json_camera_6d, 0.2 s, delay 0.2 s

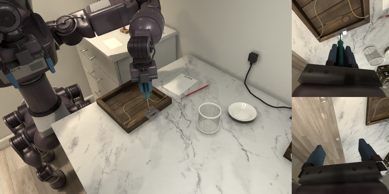R -327 -66 633, 10 75 66, 81 -45 39, 94. L -1 -38 844, 11 75 65, 99 -15 1, 22. Camera 694, -10 -75 -66
{"right": {"position": [-0.327, -0.066, 0.633], "rotation": [-0.583, -0.491, 0.648, 0.806, -0.450, 0.385], "gripper": 0.094}, "left": {"position": [-0.001, -0.038, 0.844], "rotation": [-0.108, -0.644, 0.757, 0.989, -0.151, 0.013], "gripper": 0.022}}

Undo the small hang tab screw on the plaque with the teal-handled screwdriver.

{"right": {"position": [-0.327, -0.066, 0.634], "rotation": [-0.583, -0.491, 0.647, 0.806, -0.450, 0.385], "gripper": 0.094}, "left": {"position": [-0.001, -0.039, 0.844], "rotation": [0.709, -0.517, 0.479, 0.697, 0.414, -0.585], "gripper": 0.000}}
